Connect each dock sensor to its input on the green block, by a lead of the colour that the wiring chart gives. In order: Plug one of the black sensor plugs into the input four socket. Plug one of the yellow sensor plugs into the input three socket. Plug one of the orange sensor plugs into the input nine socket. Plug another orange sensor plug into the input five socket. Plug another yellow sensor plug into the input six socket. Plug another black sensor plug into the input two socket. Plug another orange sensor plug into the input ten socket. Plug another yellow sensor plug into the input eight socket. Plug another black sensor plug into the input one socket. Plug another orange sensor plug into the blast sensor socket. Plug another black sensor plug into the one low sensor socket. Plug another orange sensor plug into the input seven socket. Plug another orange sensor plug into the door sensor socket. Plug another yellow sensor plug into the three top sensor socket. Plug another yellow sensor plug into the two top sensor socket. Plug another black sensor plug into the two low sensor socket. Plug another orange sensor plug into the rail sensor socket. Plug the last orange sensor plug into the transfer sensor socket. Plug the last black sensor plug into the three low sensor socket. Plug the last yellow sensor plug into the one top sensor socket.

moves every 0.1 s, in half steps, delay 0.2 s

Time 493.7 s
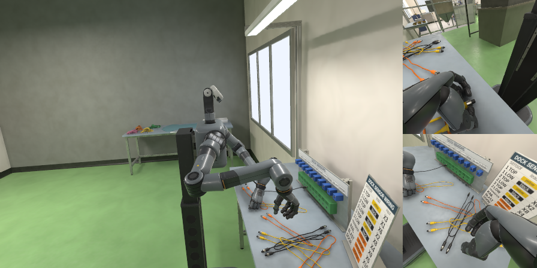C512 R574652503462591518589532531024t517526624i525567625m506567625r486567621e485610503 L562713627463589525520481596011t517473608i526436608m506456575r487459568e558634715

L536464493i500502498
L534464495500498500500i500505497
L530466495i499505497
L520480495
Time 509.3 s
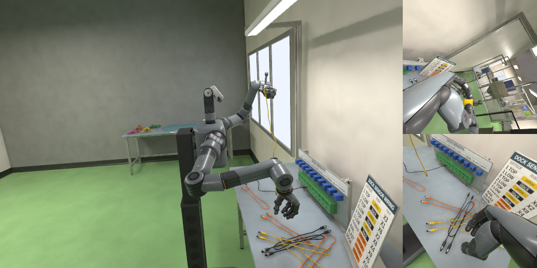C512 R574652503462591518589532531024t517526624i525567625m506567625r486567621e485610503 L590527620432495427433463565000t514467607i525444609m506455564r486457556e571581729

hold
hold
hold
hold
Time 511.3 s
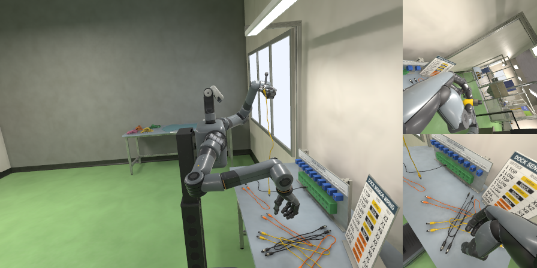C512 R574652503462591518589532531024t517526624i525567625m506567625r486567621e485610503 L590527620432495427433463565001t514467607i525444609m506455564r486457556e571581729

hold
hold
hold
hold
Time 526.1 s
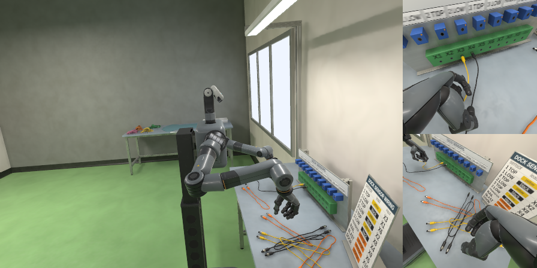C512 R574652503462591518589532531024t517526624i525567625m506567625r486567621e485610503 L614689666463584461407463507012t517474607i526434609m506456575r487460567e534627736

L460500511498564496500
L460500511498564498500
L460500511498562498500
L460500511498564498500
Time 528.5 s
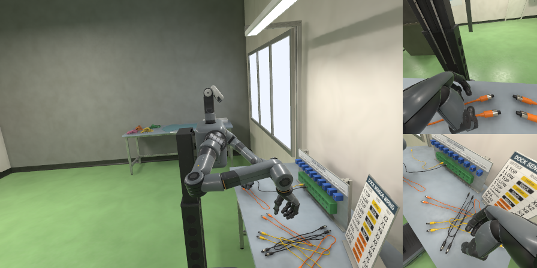C512 R574652503462591518589532531024t517526624i525567625m506567625r486567621e485610503 L568703682498589546588481543012t517474607i526434609m506456575r487460567e547622734

L496502504
L485514519
L473526533
L473534535
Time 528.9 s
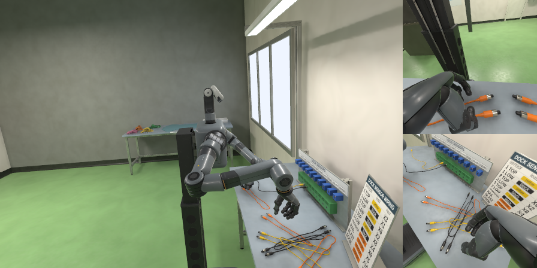C512 R574652503462591518589532531024t517526624i525567625m506567625r486567621e485610503 L567703683498589546588480543012t517474607i526434609m506456575r487460567e547622734

L481536527
L488532512
L496524502
L500512500
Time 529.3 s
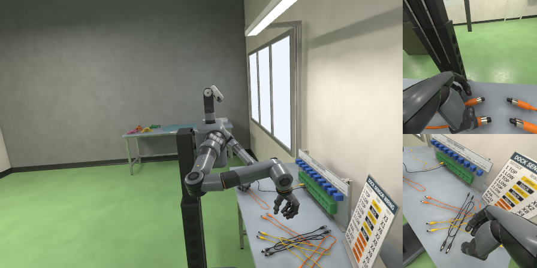C512 R574652503462591518589532531024t517526624i525567625m506567625r486567621e485610503 L562711690497589546588481543012t517474607i526434609m506456575r487460567e542621736

hold
hold
hold
L502502504t499497500i500503500
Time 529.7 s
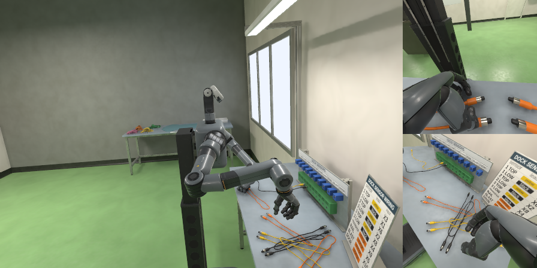C512 R574652502462591518589532531024t517526624i525567625m506567625r486567621e485610503 L562712689498589546588480543012t519474607i526434609m506456575r487460567e542622736

L502498504t499495500i500505500
L502500502
Li499505500
L500504500500500500500i499505500
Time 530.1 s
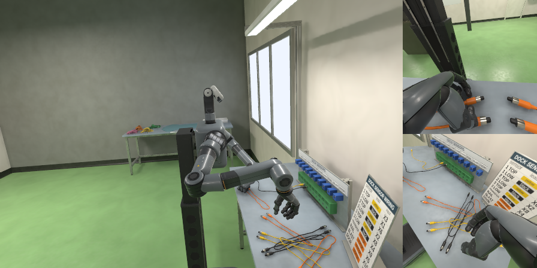C512 R574652503462591518589532531024t517526624i525567625m506567625r486567621e485611503 L562712690498589546588480543007t518471607i525437609m506456575r487460567e542622736

Lt499499500i500505500
Lt499498501i500505500
Lt499497500i500501500
Lt500497499i500503498m500500499r500500499
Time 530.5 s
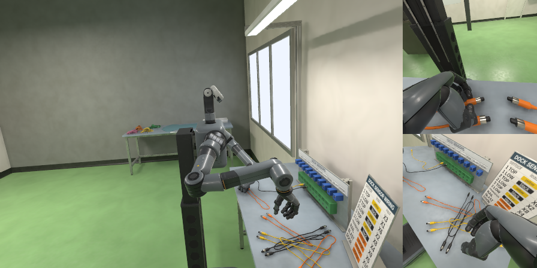C512 R574652503462591518589532531024t517526624i525567625m506567625r486567621e485610503 L562712690498589546588480543003t518469607i525443609m506456575r487460567e542622736

L502498502m500500498r500500498
L500476500500500498500t500496499i500505498m500500497r500500497
L500450496502496496500m500500497r500500497
L500430488510482492500t500495498i499506497m500500497r500500497
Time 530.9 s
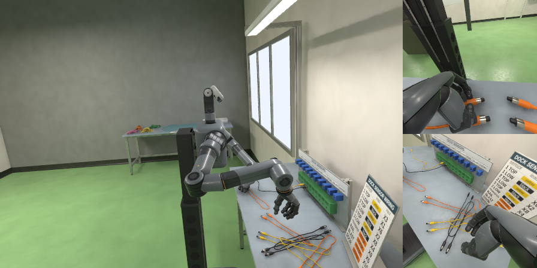C512 R574652503462591518589532531024t517526624i525567625m506567625r486567621e485610503 L562712690498589546588480543002t518468607i525444609m506456573r487460565e542622736

L501420476517468485500t500493497i499507496m500500497r500500497
L501422468525458485500m500500497r500500497
L503430464527450485500t501492497i499508496m500500497r500500497
L504436460528444489500t502491496m500500497r500499498
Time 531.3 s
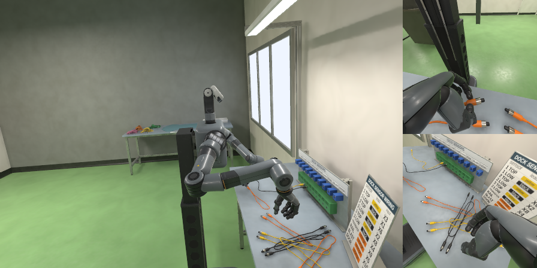C512 R574652503462591518589532531024t517526624i525567625m506567625r486567621e485610503 L563696686498584554578468554001t517468608i525444609m506456569r487460561e541616740

L505436462526442493500i499509495
L505434462526440499500t502490496i499510494r500499499
L507432462524440505500t502490495r500499499
L506430460518440509500t502489495i499511493m500499499
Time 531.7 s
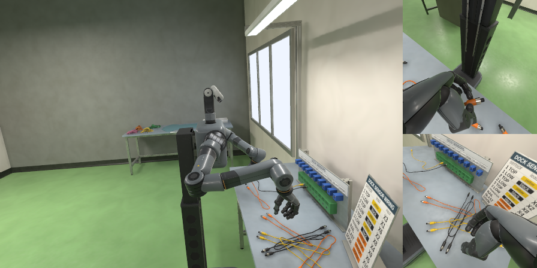C512 R574652503462591518589532531024t517526624i525567625m506567625r486567621e485610503 L563681679478573565548450572001t517468608i525444610m506456566r487459559e544616739

L506428460515438513500e530470499
L506426460511438520500t502488494i499512492e528460505
L511424462503440524500
L513422462497440526500
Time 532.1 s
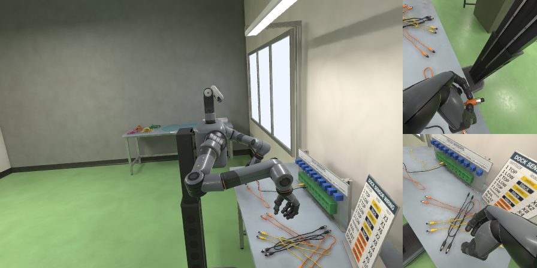C512 R574652503462591518589532531024t517526624i525567625m506567625r486567621e485611503 L563665669445561557517442579001t517468608i525444610m506455565r487458558e550614737

L515420465491442528500t503487494i499513492m500500498r500499499
L519416473487442531500
L523410483483444533500
L526402495481446533500e459470528
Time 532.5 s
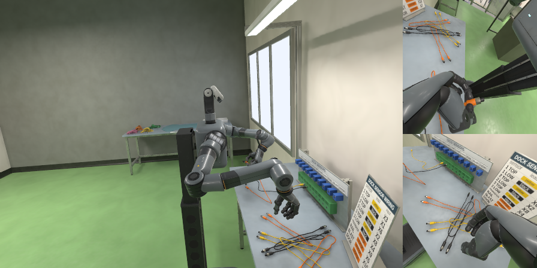C512 R574652503461591518589532531024t517526624i525567625m506567625r486567621e485611503 L565647660416548524493445583001t517467608i525444610m506455564r486457557e551608739

L526392507481446533500e451458530
L523382515481448531500e443440532
L519376515483450527500e437442528
L512374508483454521500e437476518
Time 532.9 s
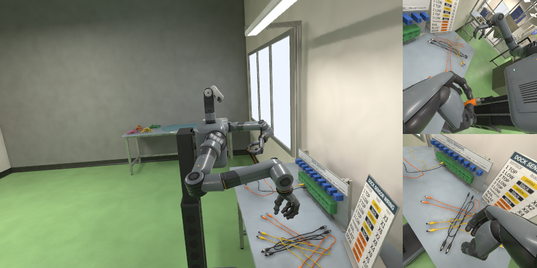C512 R574652503461591518589532531024t517526624i525567625m506567625r486567621e485610503 L570624658405527482471452583001t517467608i525444610m506455563r486457557e543600745

L506372500485460517500e440520512
L500376496486462511500e452558500
L500382496488460506500e466580489
L500386506488456504500e471578485
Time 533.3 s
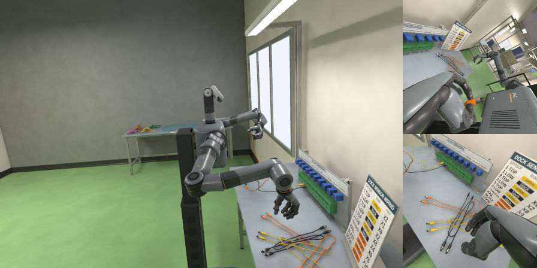C512 R574652503462591518589532531024t517526624i525567625m506567625r486567621e485611503 L573595658414511450450455575001t517467608i525444610m506455563r486457557e530595749

L501388516488454502500e470546491
L501396522490454502500e466514499
L501406524490458502500e466498503
L501420522490464500500
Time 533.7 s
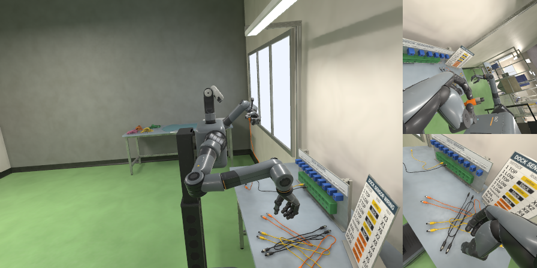C512 R574652503461591518589532531024t517526624i525567625m506567625r486567621e485611503 L574570658435505424429459558001t517467608i525444610m506455563r486457557e523608747

L503432518492472500500t503489495i499512492r500500499
L504438512494478502500t503488494i499513491
L502438508494482502500t503491496i499509493
L500440506494486502500t503494497i500507495
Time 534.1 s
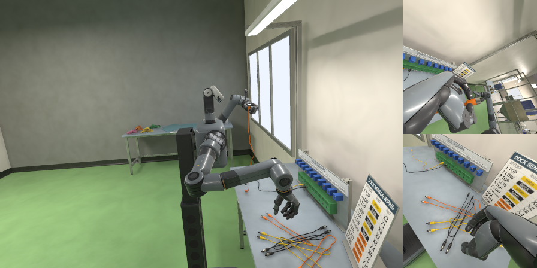C512 R574652503462591518589532531024t517526624i525567625m506567625r486567621e485610503 L575553662456500410417461540001t517467608i525444610m506455563r486457557e517607748

L498440504494486502500
L496438500494488500500
L494438496494490500500e502464508
L494438496494490500500e500458506
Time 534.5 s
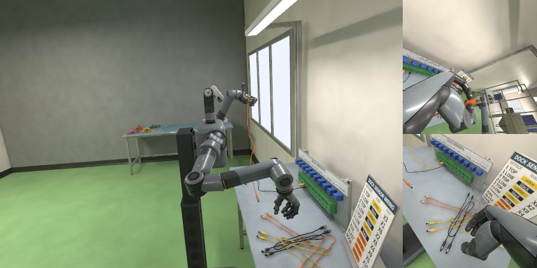C512 R574652503461591518589532531024t517526624i525567625m506567625r486567621e485610503 L575540663467496406414461532002t518468608i525444610m506455563r486457556e518601749

L492444494494492500500
L494466496
hold
hold
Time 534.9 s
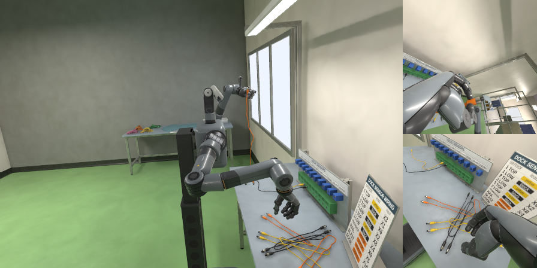C512 R574652503462591518589532531024t517526624i525567625m506567625r486567621e485610503 L574527662473493404412463528002t518468608i525444610m506455563r486457556e519593751

hold
L500500500
hold
hold
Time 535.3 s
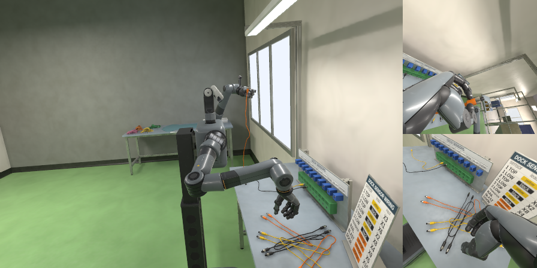C512 R574652503462591518589532531024t517526624i525567625m506567625r486567621e485610503 L574527662473492404412463528002t518468608i525444610m506455563r486457556e520592751

hold
hold
hold
B500500496
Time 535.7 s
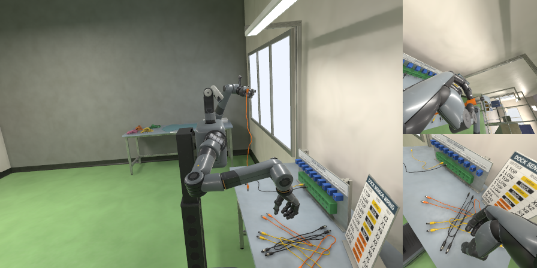C512 R574652503462591518589532531024t517526624i525567625m506567625r486567621e485610503 L574527662473492404412463528002t518468608i525444610m506455563r486457556e520592751

B500500487
B500500473
R498500498 B500500459
B500500447
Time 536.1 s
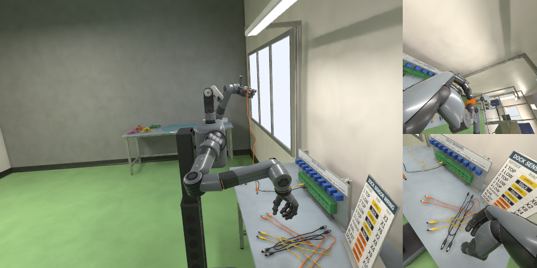C512 R572652501462591518590532529024t517526624i525567625m506567625r486567621e484610503 L575527661471492405412463530002t518468608i525444610m506455563r486457556e521592750

L500500496 B500500439
R498500498 B500500432
L500498498 B500500428
B500500424
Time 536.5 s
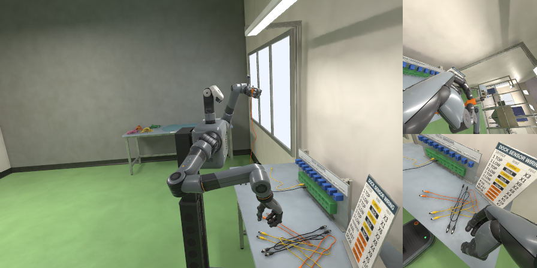C512 R550652490465591524594532514024t517526624i525567625m506567625r486567621e466610506 L580527647455492411418463544002t518468608i525444610m506455563r486457556e540592745

B500500424
B500500426
B500500431
B500500438
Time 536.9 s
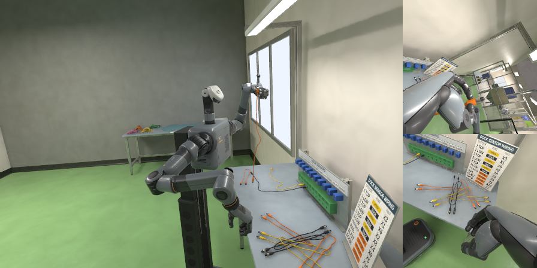C512 R519652481472591532595532493024t517526624i525567625m506567625r486567621e441610516 L583527627436492423430463561002t518468608i525444610m506455563r486457556e566592733

B500500446
B500500457
B500500470
R503500500 B500500483
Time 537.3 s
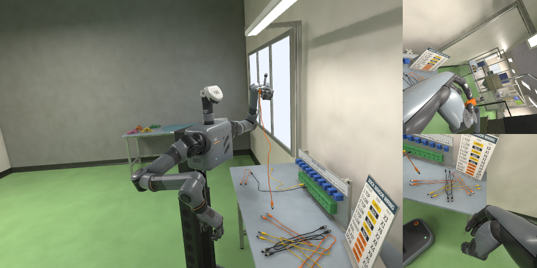C512 R493652479478591536592532476024t517526624i525567625m506567625r486567621e421610529 L582527611424492436443463573002t518468608i525444610m506455563r486457556e585592717

L501500504
R503498500
hold
R501500502
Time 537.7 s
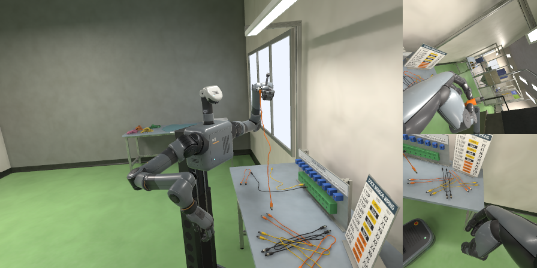C512 R487652480480591537591532472024t517526624i525567625m506567625r486567621e416610533 L582527608421492439446463575002t518468608i525444610m506455563r486457556e591592711

hold
hold
hold
hold
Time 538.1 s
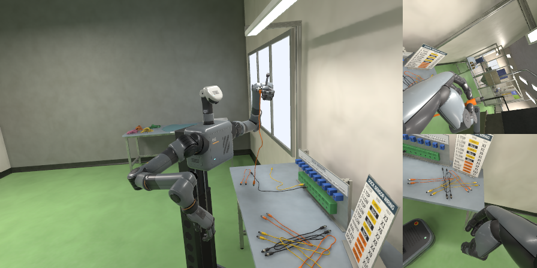C512 R487652480480591537591532472024t517526624i525567625m506567625r486567621e416610533 L582527608421492439446463575002t518468608i525444610m506455563r486457556e591592712

hold
hold
hold
hold
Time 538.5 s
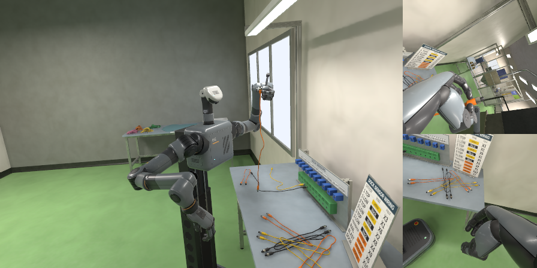C512 R487652480480591537591532472024t517526624i525567625m506567625r486567621e416610533 L582527608421492439446463575002t518468608i525444610m506455563r486457556e591592712

hold
hold
hold
hold
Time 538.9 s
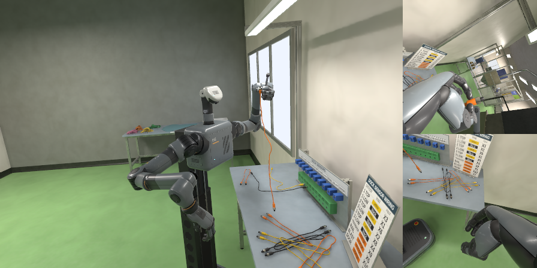C512 R487652480480591537591532472024t517526624i525567625m506567625r486567621e416610533 L582527608421492439446463575002t518468608i525444610m506455563r486457556e591592712

hold
hold
hold
hold
